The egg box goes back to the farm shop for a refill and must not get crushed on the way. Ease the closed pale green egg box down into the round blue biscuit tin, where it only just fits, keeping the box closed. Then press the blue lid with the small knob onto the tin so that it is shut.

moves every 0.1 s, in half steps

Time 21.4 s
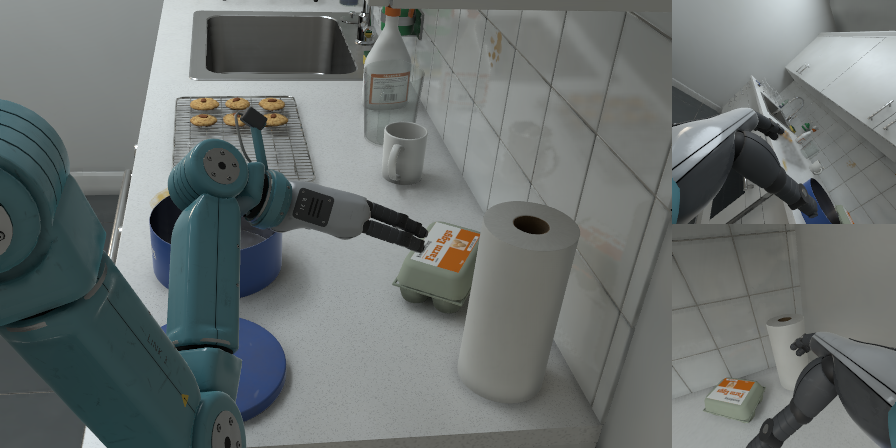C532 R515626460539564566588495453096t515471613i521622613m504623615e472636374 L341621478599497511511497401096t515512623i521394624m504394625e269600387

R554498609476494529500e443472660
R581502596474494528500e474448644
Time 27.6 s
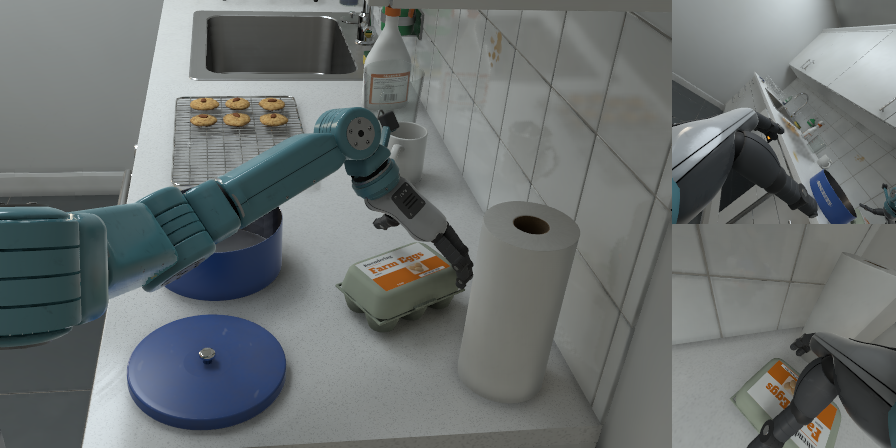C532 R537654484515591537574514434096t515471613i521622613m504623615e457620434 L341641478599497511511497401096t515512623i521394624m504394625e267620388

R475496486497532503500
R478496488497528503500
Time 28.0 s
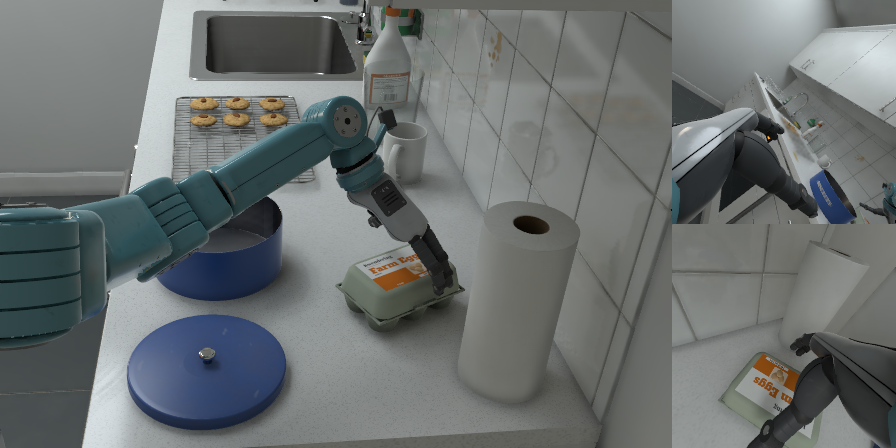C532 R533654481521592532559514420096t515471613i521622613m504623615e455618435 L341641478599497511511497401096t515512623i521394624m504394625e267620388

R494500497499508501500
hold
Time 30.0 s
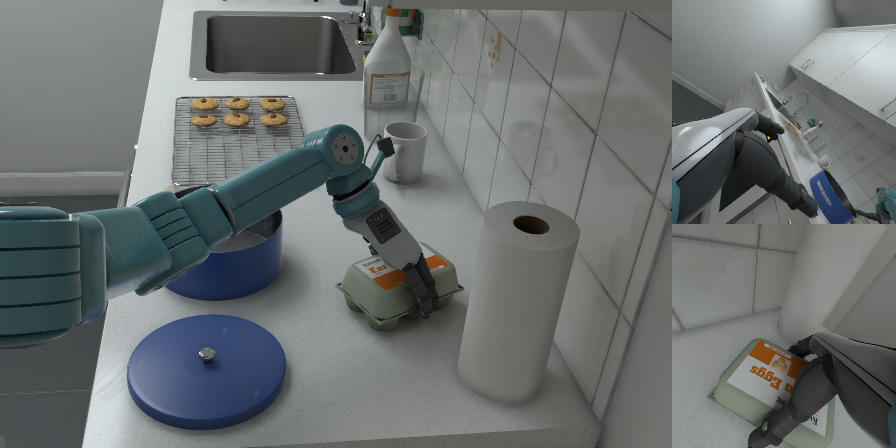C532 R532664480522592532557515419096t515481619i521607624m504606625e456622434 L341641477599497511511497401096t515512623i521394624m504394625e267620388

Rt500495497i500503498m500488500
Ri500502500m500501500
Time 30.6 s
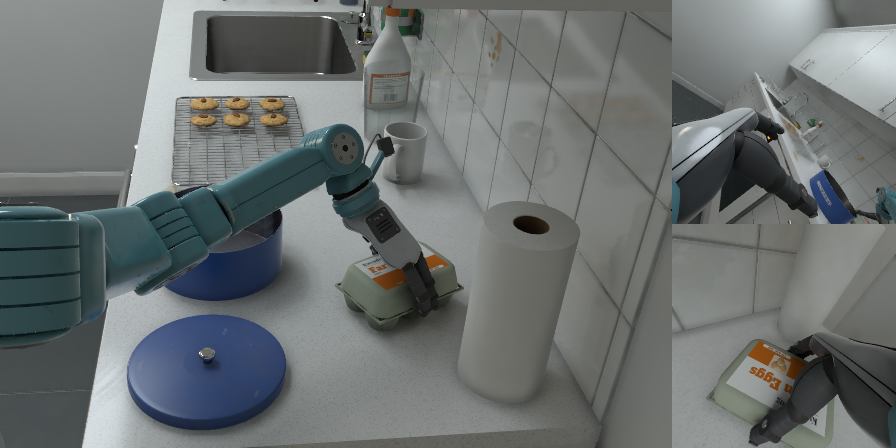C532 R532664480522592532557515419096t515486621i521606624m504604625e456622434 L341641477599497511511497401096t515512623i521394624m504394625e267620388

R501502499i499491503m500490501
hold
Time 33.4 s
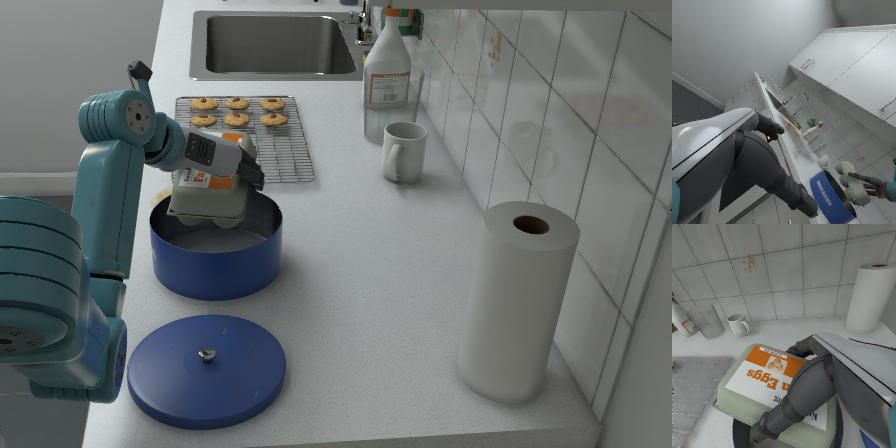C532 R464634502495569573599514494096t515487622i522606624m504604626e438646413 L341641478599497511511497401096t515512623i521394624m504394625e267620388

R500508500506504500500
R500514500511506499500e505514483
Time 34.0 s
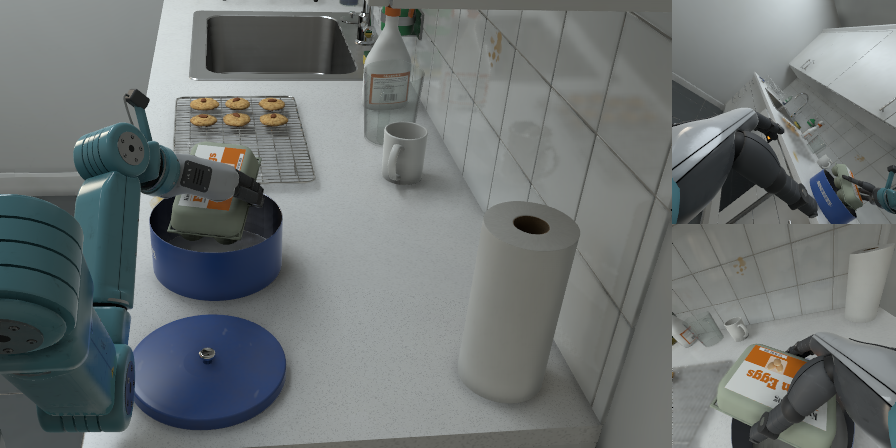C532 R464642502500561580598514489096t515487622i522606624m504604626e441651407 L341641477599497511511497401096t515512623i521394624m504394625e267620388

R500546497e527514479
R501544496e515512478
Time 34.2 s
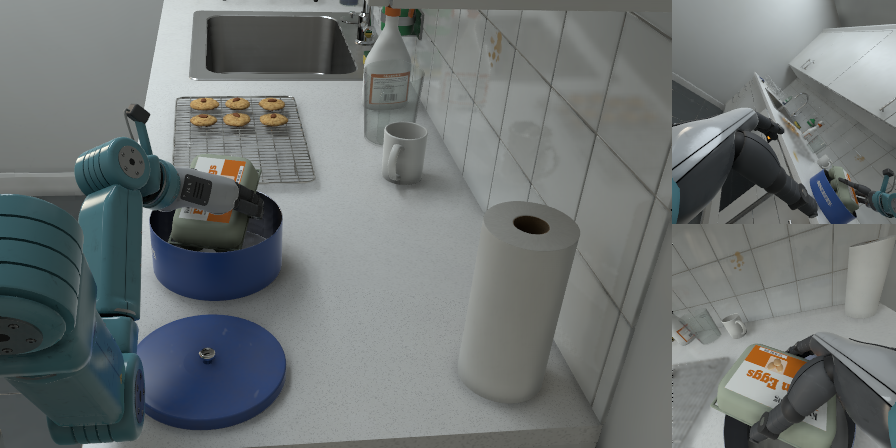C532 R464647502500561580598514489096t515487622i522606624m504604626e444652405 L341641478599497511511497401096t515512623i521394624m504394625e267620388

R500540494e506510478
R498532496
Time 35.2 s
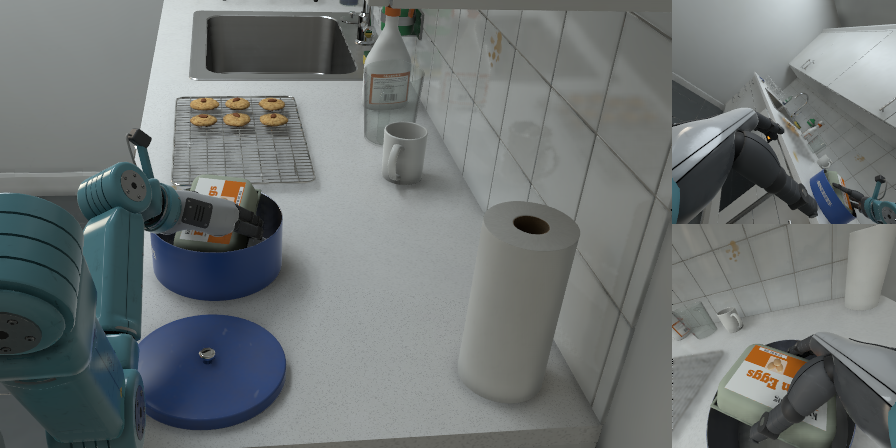C532 R464654501500561580598514489096t515487622i522606624m504604626e445654400 L341641478599497511511497401096t515512623i521394624m504394625e267620388

R499512499496500502500i498489503
R500510503492500500500
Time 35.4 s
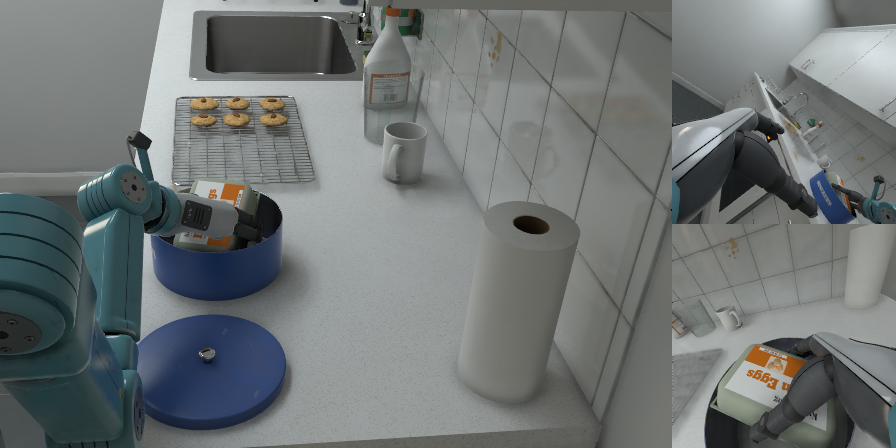C532 R464656501500562579598515489096t515487622i522606624m504604626e445654400 L341641478599497511511497401096t515512623i521394624m504394625e267620388

R500508506487500502500
R500508506485500502500
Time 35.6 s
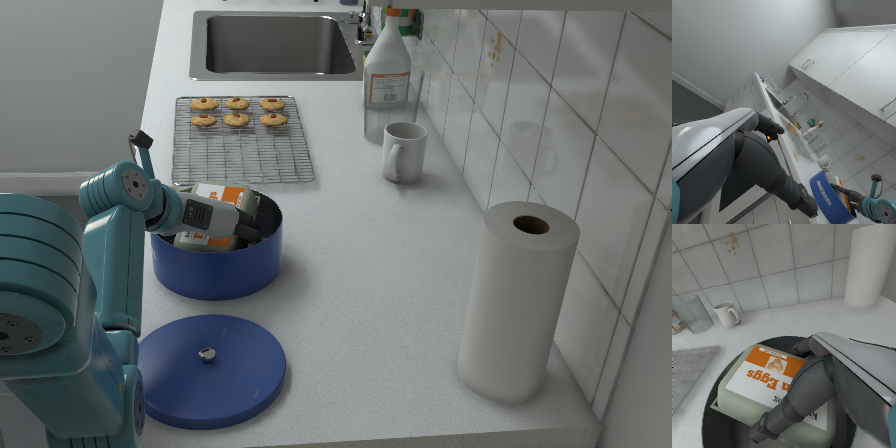C532 R464657502499565576598515488096t515487622i521606624m504604626e444654402 L341641478599497511511497401096t515512623i521394624m504394625e267620388

R500508503482500502500
R500508503482500502500
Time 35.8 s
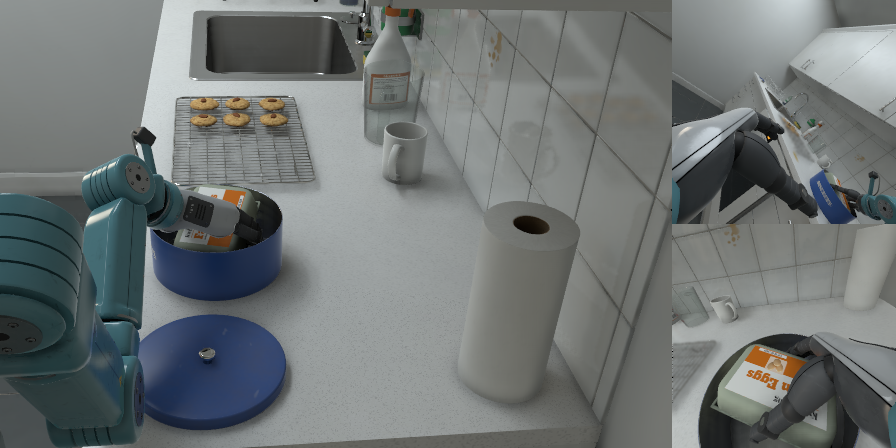C532 R464658502499570572598515487096t515487622i521606624m504604626e444652405 L341641478599497511511497401096t515512623i521394624m504394625e267620388

R500508503485500502500
R500510503485500502500
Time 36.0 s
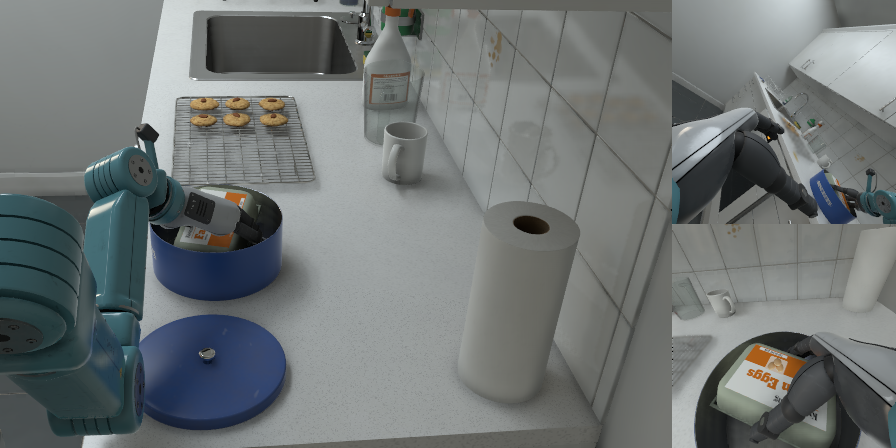C532 R464659502498574567598515487096t515486622i521606624m504604626e444651407 L341641478599497511511497401096t515512623i521394624m504394625e267620388

R500512503483500504500
R499514504485500502500
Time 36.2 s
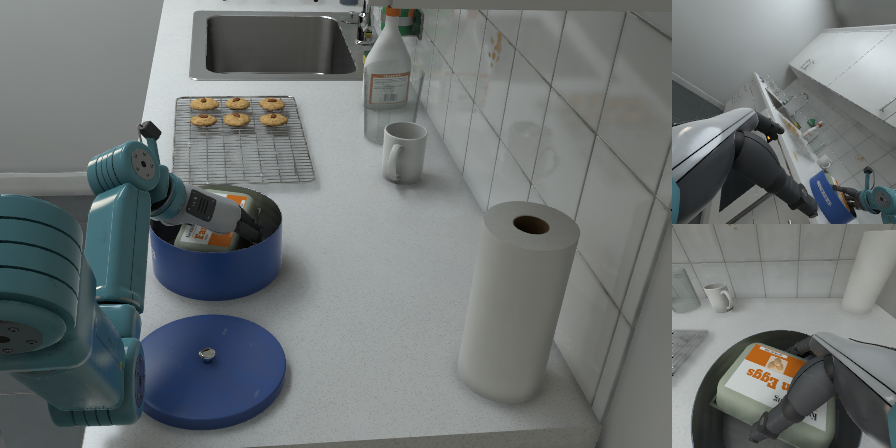C532 R464660502497578563598515486096t516487622i521606624m504603626e443650409 L341641477599497511511497401096t515512623i521394624m504394625e267620388

R500512506486500501500
R500514503486500501500
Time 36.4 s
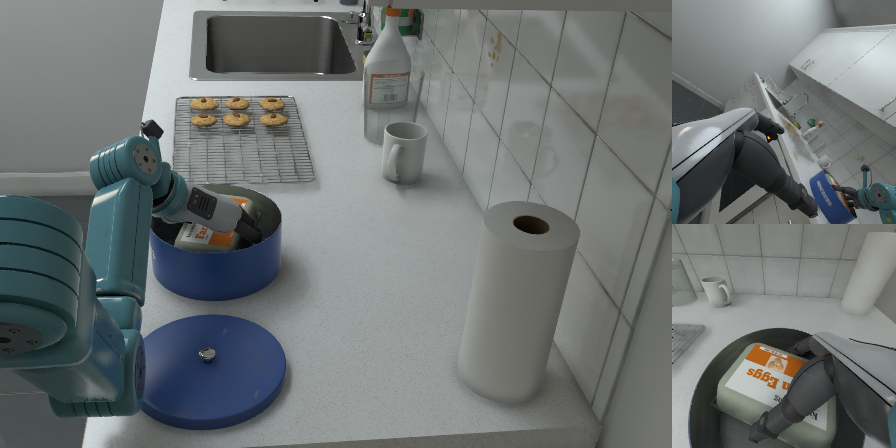C532 R464660502497581559598514485096t516486622i521606624m504603626e443648411 L341641477599497511511497401096t515512623i521394624m504394625e267620388

R502516504487500502500
R500520506490500502500
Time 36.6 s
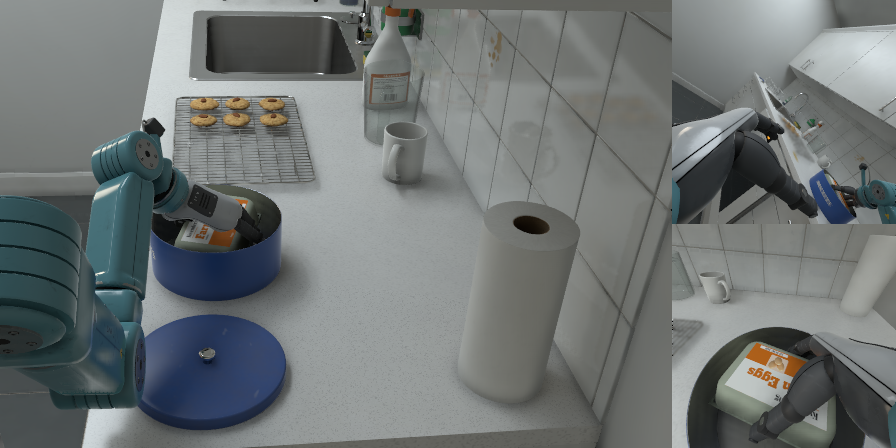C532 R464661502496583556598515485096t516487622i521606624m504603626e443647412 L341641477599497511511497401096t515512623i521394624m504394625e267620388

R500520506
R500518503494500500500
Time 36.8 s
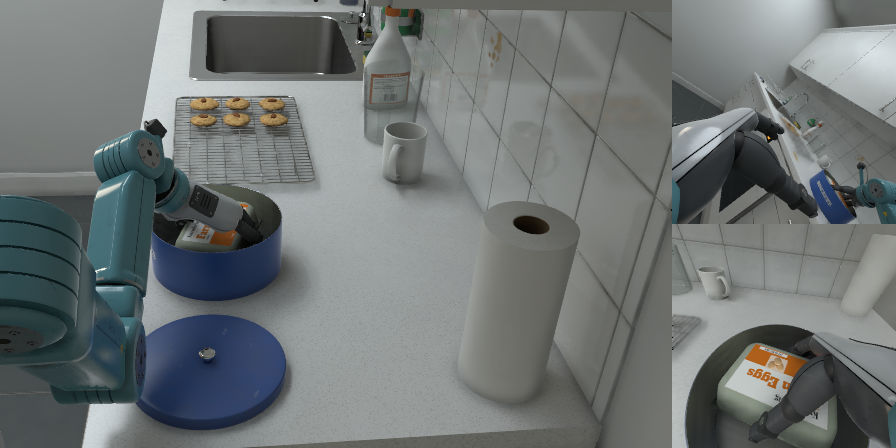C532 R464662503496584554598514484096t516486622i521606624m504603626e443647413 L341641477599497511511497401096t515512623i521394624m504394625e267620388

R500520503
hold
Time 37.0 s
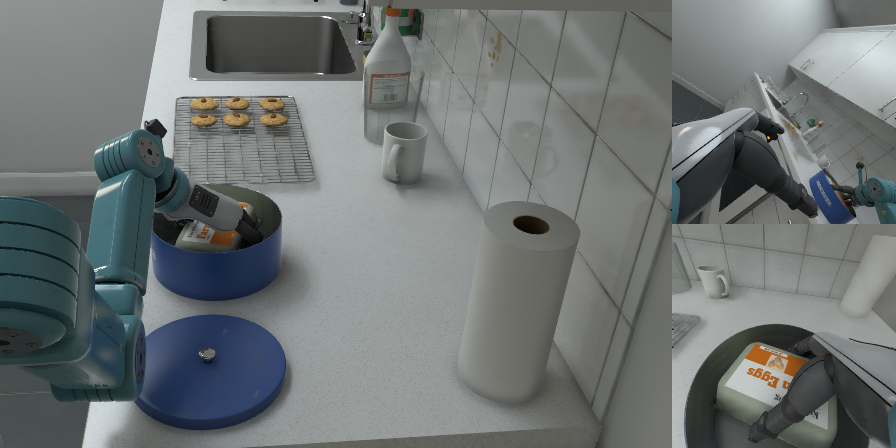C532 R464662503496585553598514484096t517486622i521607624m504603626e443646414 L341641477599497511511497401096t515512623i521394624m504394625e267620388

R500518503
hold
Rt497506501i500490503m500492501
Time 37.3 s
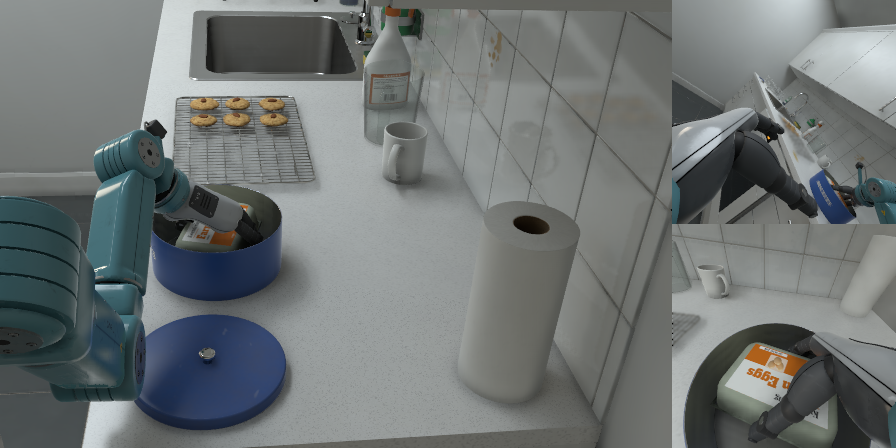C532 R464663503497585553598514484096t517486622i522607624m504603626e443646414 L341641477599497511511497401096t515512623i521394624m504394625e267620388

R499508501t499502500i500496501m500497500
R500502500500500500500t500499500i500501500m500501500
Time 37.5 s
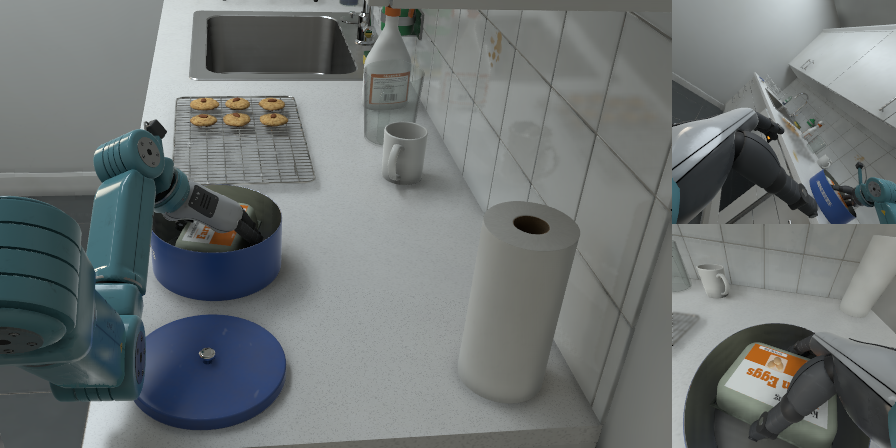C532 R464663503497585552598514484096t517487622i522607624m504604625e443646414 L341641477599497511511497401096t515512623i521394624m504394625e267620388

R500498500t500498500i499501499m500501500
R500496500t500498500i499502499m500502500
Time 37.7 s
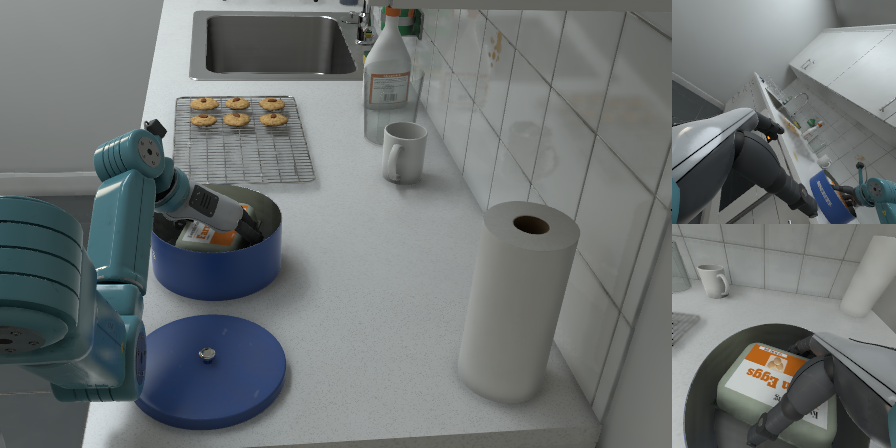C532 R464662503497585553598514484096t517483621i522608623m504606625e443646414 L341641478599497511511497401096t515512623i521394624m504394625e267620388

R500492500t500499500i499502498m500502499
R501488501t500498499i500505497m500504498
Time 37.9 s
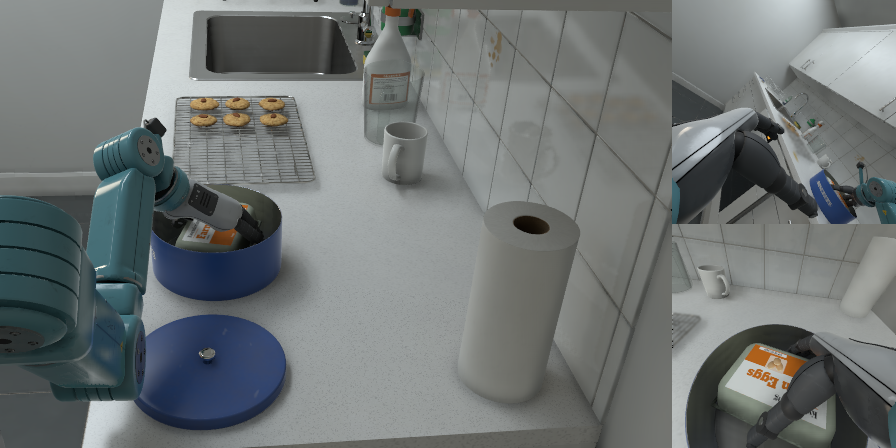C532 R464662503496585553598514484096t517482621i521609622m504607625e443646414 L341641478599497511511497401096t515512623i521394624m504394625e267620388

R501490501t499493495i500510493m500509494
Rt499492495m500511493
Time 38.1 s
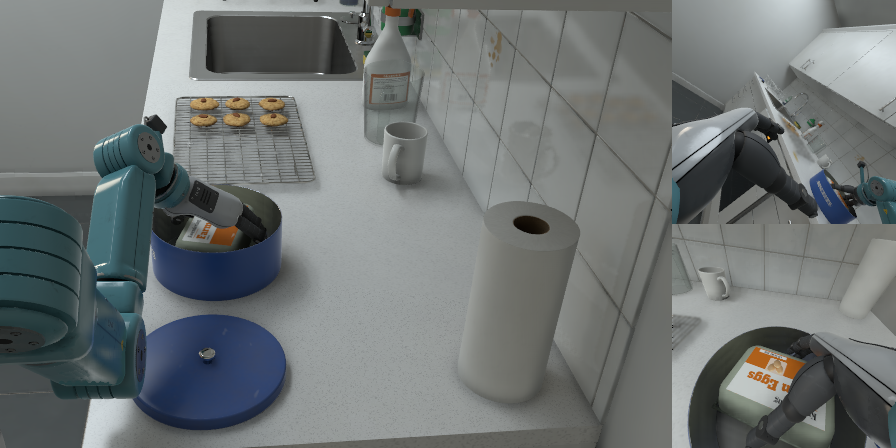C532 R464661503497585553598514484096t516478619i522615618m504612621e443646414 L341641478599497511511497401096t515512623i521394624m504394625e267620388

Rt499495497i500504498m500507496
Rt500501500i500499501m500502500
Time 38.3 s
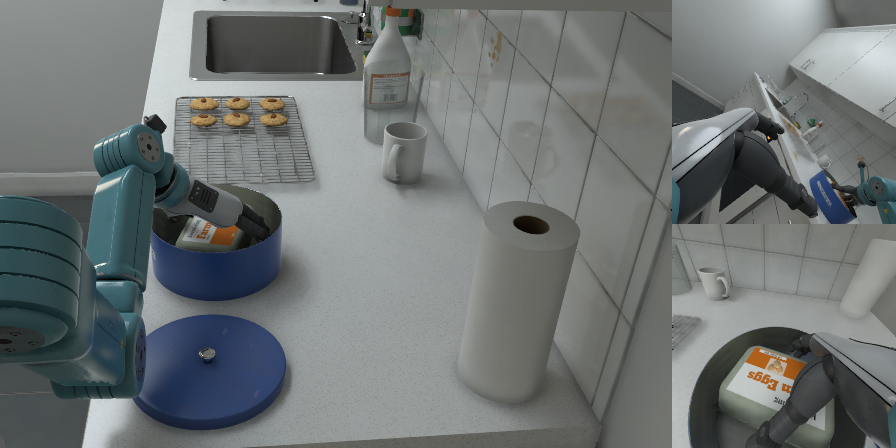C532 R464661503497585553598514484096t516475617i522618617m504617619e443646414 L341641478599497511511497401096t515512623i521394624m504394625e267620388

Rt500503501m500499501
R500490500e490492499 L500492500e500490500
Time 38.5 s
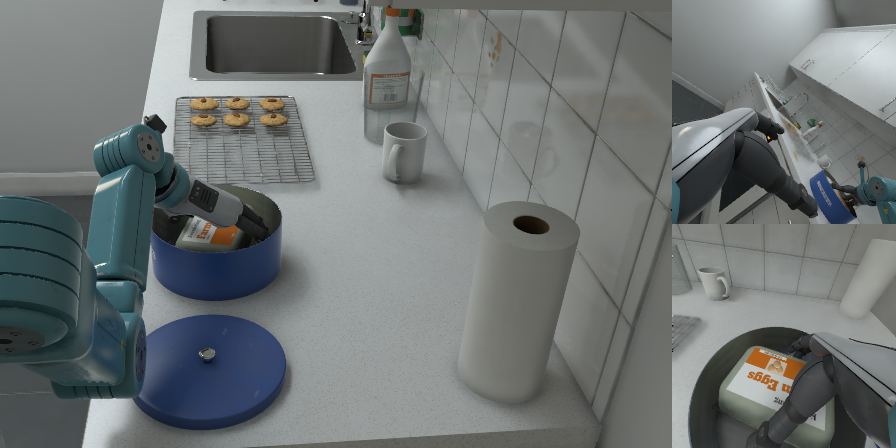C532 R464661503497585553598514484096t516477618i521616618m504617620e443646414 L341641478599497511511496401096t515512623i521394624m504394625e267620388

R500476500t499501500i500499501e473474497 L500476500e501476499
R500458500e463456496 L501458499e503460497
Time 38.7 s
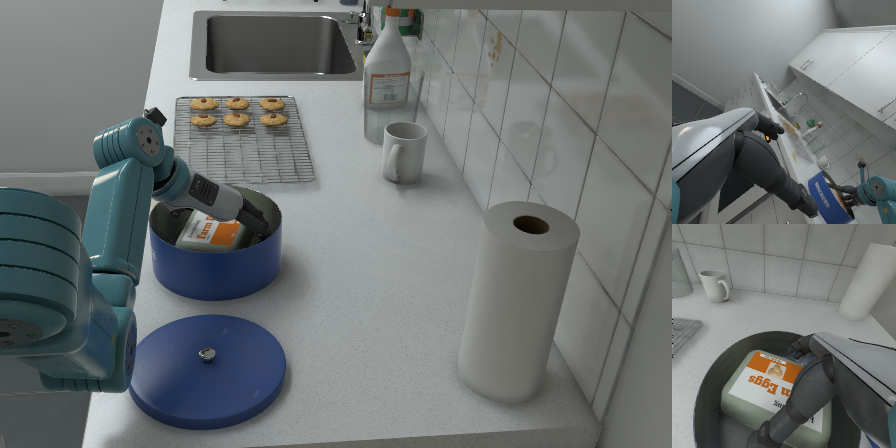C532 R464657503497585553598514484096t515478618i521616618m504616620e440644414 L341637478599497511511497401096t515512623i521394624m504394625e267617388

R499448499t501500500e462448497 L500448497e501450499
R499448499t500499500e469448499 L500448500e501450499
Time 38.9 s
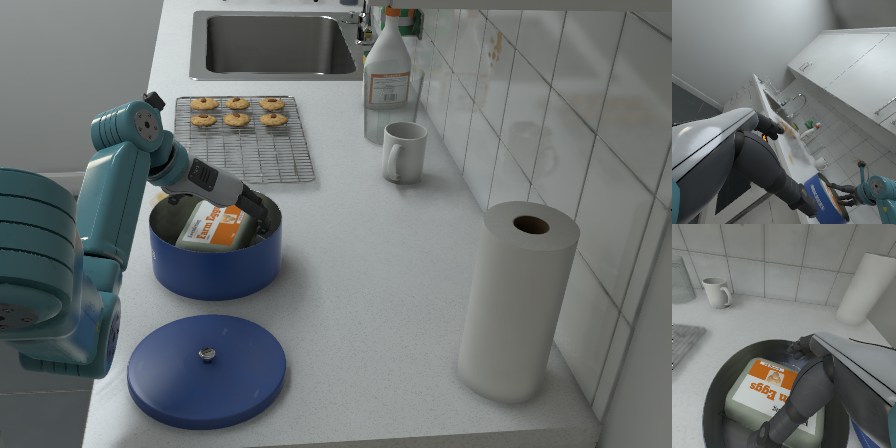C532 R464651503496585553598514484096t516478618i521616619m504616620e436638414 L341632477599497511511497401096t515512623i521394624m504394625e267612387

R500456500t499500500e474450498 L499454501e503454500
R500462500t499500500e479452497 L500460500e504458498
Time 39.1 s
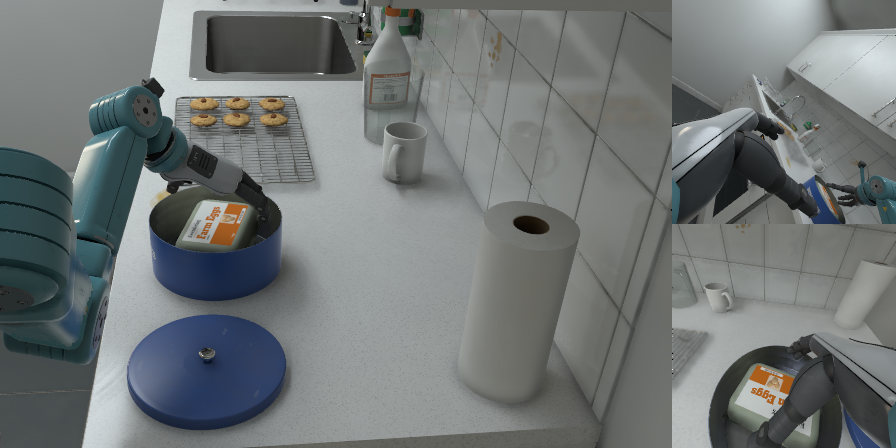C532 R464646503497585553598514484096t515478618i521616619m504616620e434632414 L341627477599497511511497401096t515512623i521394624m504394625e268607387

R500462500e480452495 L500462500e504460498
R500462500e479450497 L500464500e506460500
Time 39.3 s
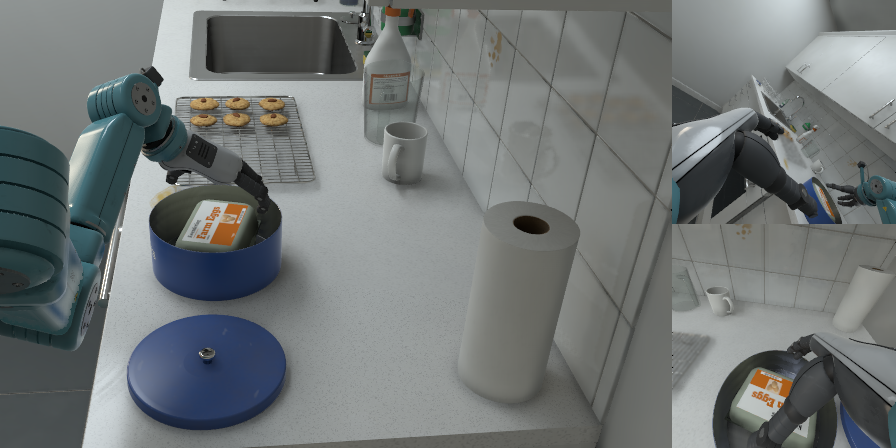C532 R464642503497585553598514484096t515478618i521616619m504616620e431627414 L341623477599497511511497401096t515512623i521394624m504394625e268603387

R500466500e479450497 L500466500e506460500
R499476501e478452494 L501476501e510466501
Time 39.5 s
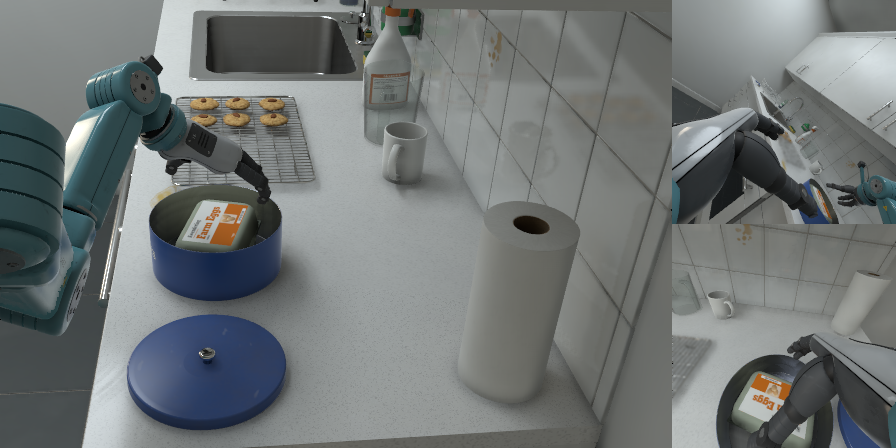C532 R464639503497585553598514484096t515478618i521616619m504616620e429622414 L341619477599497511511497401096t515512623i521394624m504394625e269598387

Re481472497
R500500500
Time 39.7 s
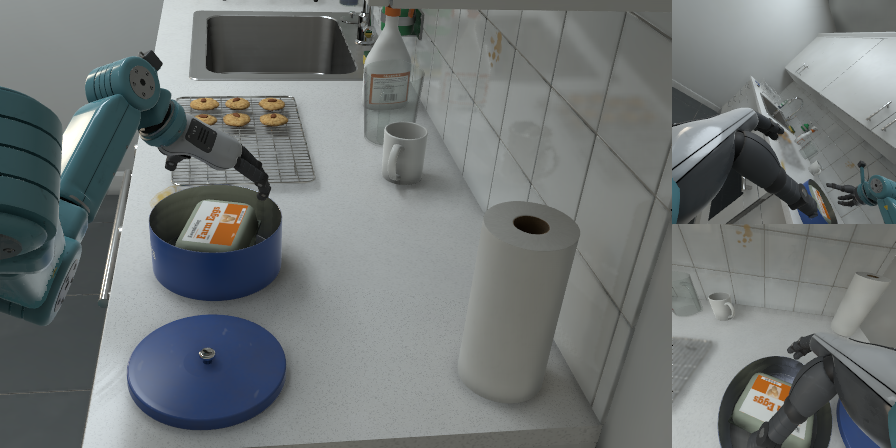C532 R464638503496585553598514484096t515478618i521616619m504616620e427618413 L341619477599497511511497401096t515512623i521394624m504394625e270596387

hold
hold
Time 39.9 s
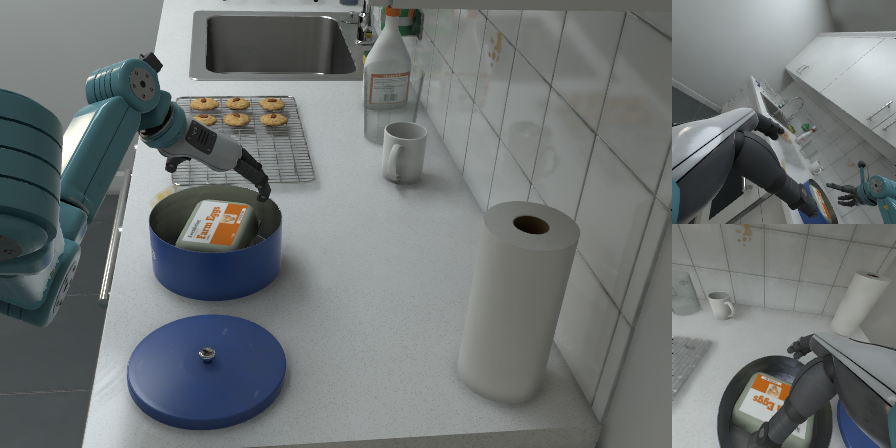C532 R464638503497585553598514484096t515478618i521616619m504616620e427618413 L341619478599497511511496401096t515512623i521394624m504394625e270597387

hold
R502498483494492495500t500503501i500496502m500497502e511512488
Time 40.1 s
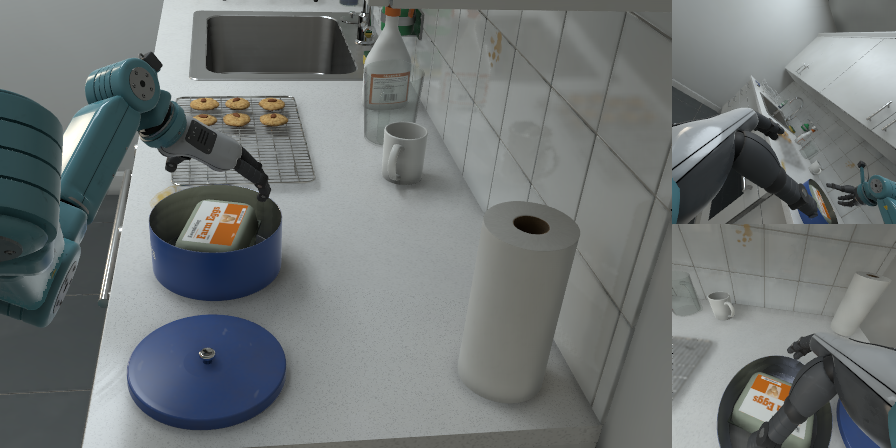C532 R464638502497585552598513485096t515478618i521615619m504616620e427618413 L341619478599497511511497401096t515512623i521394624m504394625e269596387

R503500464487482491500t500509505i500490506m500491506e524528473
R504500442478472485500t500511506i500488506m500488505e541540461
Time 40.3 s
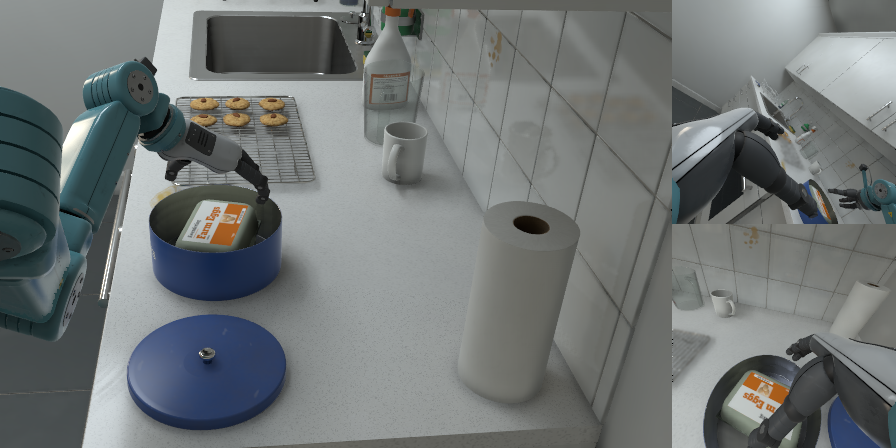C532 R464638497497588547599508492096t515483621i521610622m504611623e429621411 L341619478599497511511497401096t515512623i521394624m504394625e269596387

R505500426472464483500i500487504m500487503e559546454
R505502421468458482500t500510503i500486502m500488501e564542450
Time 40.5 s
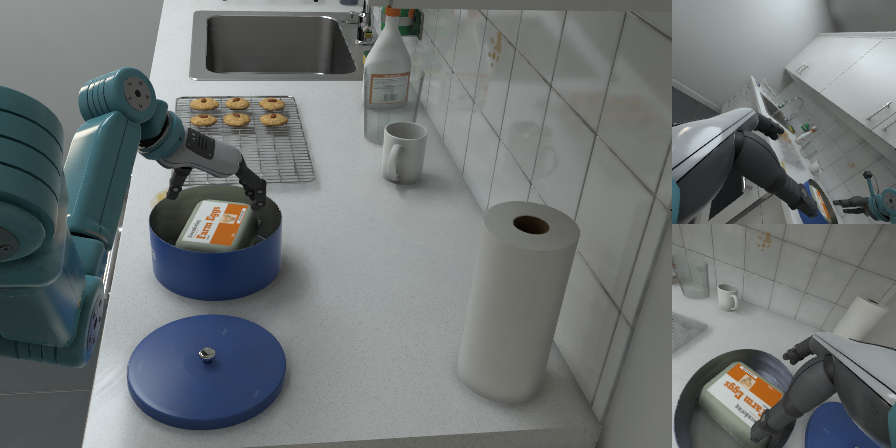C532 R465639489497593537600501506096t515489623i521599626m504602625e435626405 L341619478599497511511497401096t515512623i521394624m504394625e270596387

R503504419467458480500t500511502i500491500m500489501
R502504421468458479500i500494499m500487501e527530449
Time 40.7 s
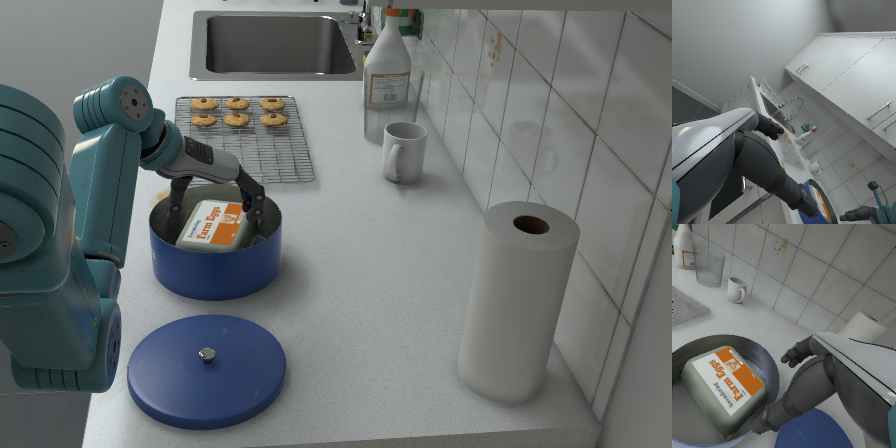C532 R465639480500597525598495521083t515496625i521593626m504595626e440630400 L341619478599497511511497401096t515512623i521394624m504394625e270596387

R502504421469458480500t500506500i500493499m500488500
R503508419468460482500t500508499i500490499m500489499
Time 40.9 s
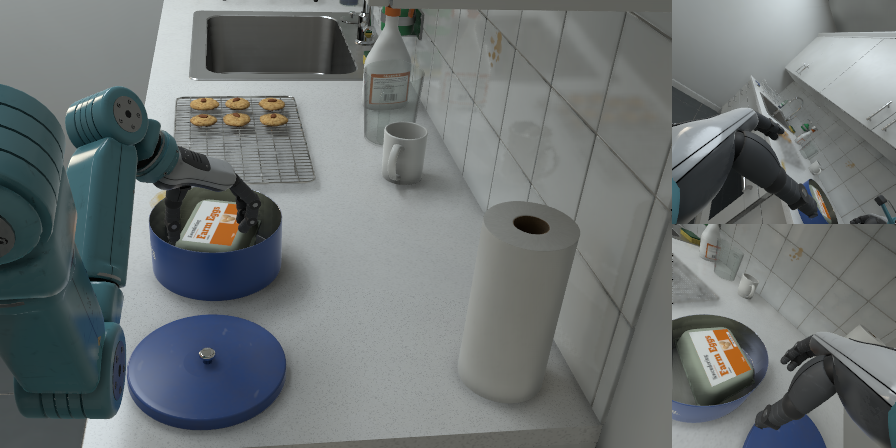C532 R465640471504599515593491537073t515500625i521589626m504587626e443633394 L341619478599497511511497401096t515512623i521394624m504394625e270596387

R505512418467460480500t500509500i500489500m500488500
R503514419468460479500t500510500i500489500m500494500
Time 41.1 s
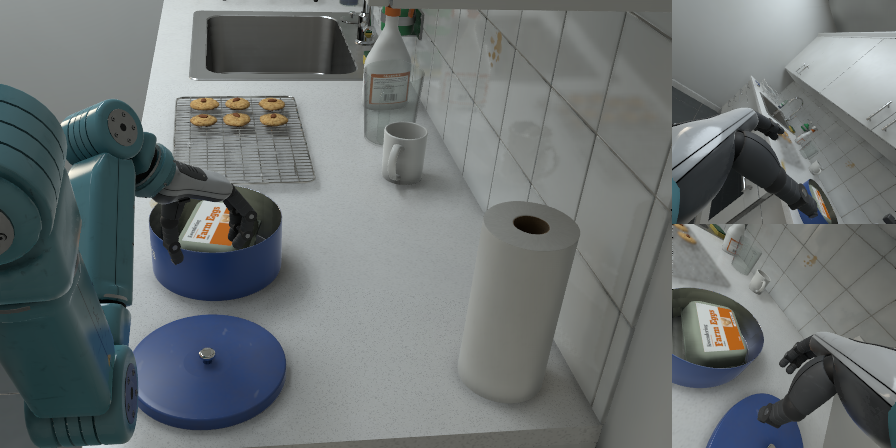C532 R466641462510599504585489551060t515506625i521581625m504580625e447635388 L341619478599497511511497401096t515512623i521394624m504394625e269596387

R501514419468460479500t500511500i500495500m500495500
R501518419467460480500t500510500i500496500m500497500
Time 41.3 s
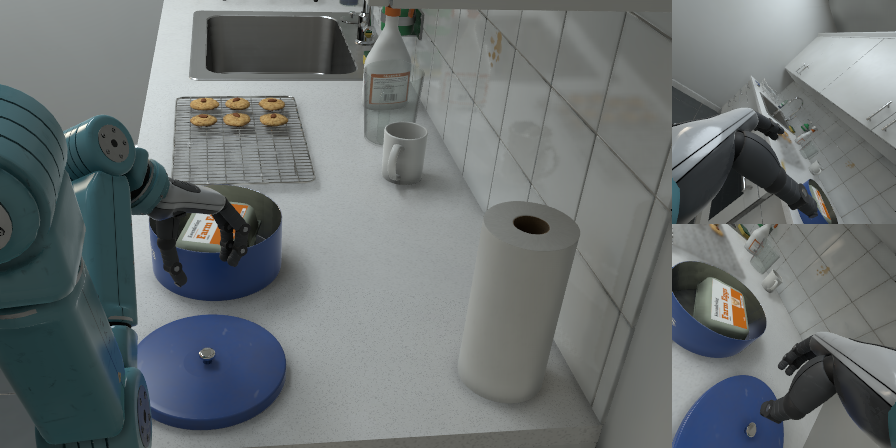C532 R466643453518598494576490565051t515512625i521577625m504578625e451637381 L341619478599497511511497401096t515512623i521394624m504394625e269596387

R502526423468462482500t500500499i500497500e559504435
R502556442477472487500t501509499i500490499m500494499
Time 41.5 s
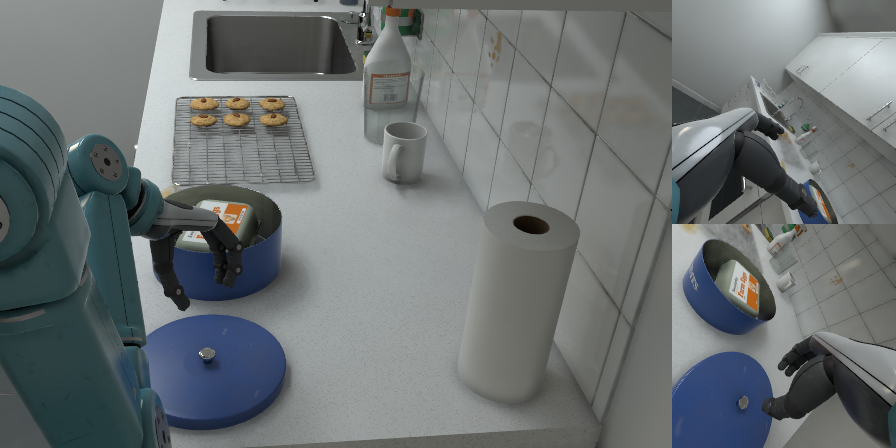C532 R467646444526596487566492575047t515514624i521575625m504576625e457637374 L341619478599497511511497401096t515512623i521394624m504394625e270596387

R503584464485482492500t500503500i500499500m500499500
R501580484t500508499i500497499m500498499
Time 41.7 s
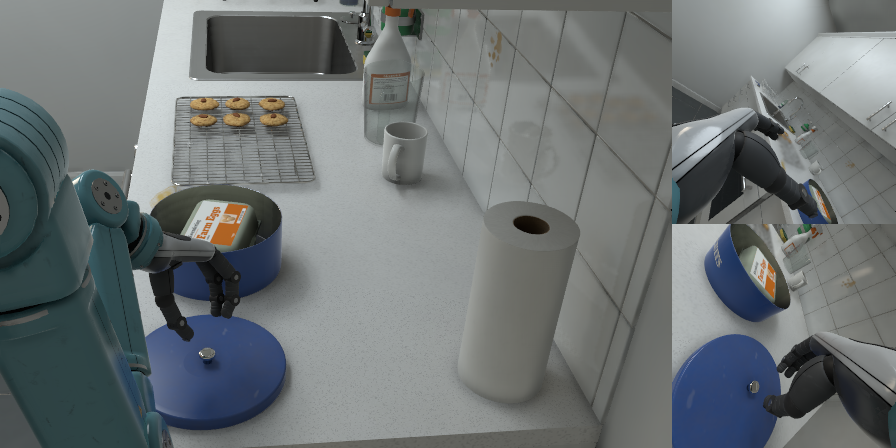C532 R467656441529594484561495579039t515518624i521572625m504574625e460637367 L341619478599497511511497401096t515512623i521394624m504394625e270596387

R498558496499498499500t499500500i500505500m500502500
R500530500t500499500
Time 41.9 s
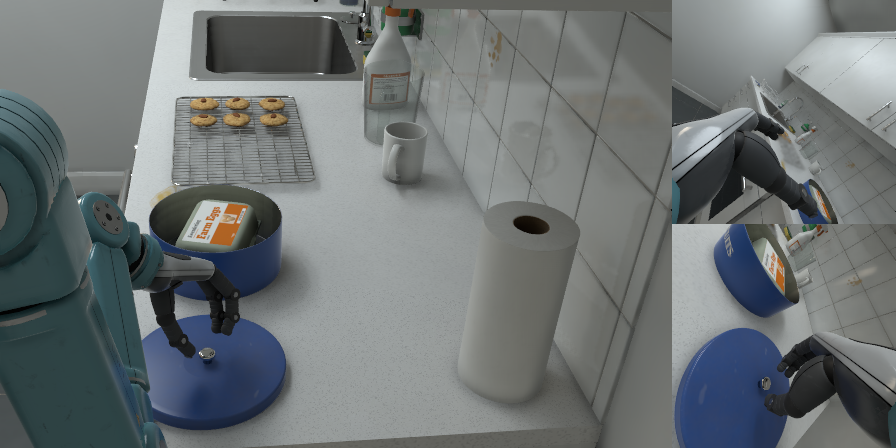C532 R467661441529594484561495579039t515520624i521573625m504575625e460638363 L341619478599497511511497401096t515512623i521394624m504394625e270596387

R500510500
hold
hold
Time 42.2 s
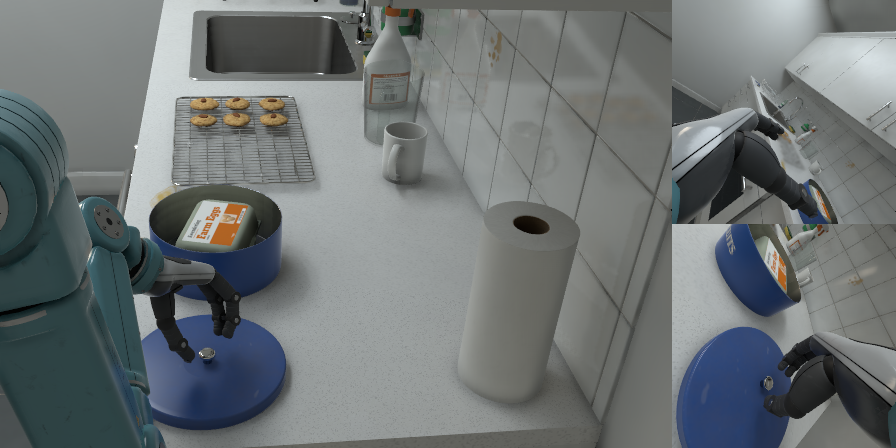C532 R467661441529594484561494579042t515518624i521576625m504576625e460637363 L341619478599497511511497401096t515512623i521394624m504394625e270596387

hold
hold
R500504500
